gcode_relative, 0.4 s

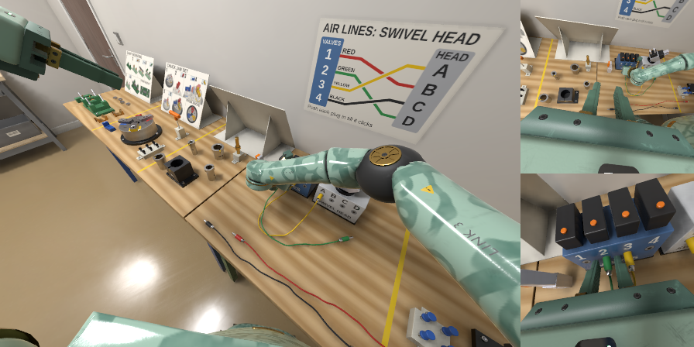R 591 -18 949, 63 -37 -68, -51 -86 0, 26. L 428 327 1332, 58 -49 -65, -65 -76 -1, 26. Base. Camera 128 12 1434, 70 10 -71, 14 -99 0

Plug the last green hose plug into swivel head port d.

T1 G91 G1 X-22.4 Y11.3 Z32.4
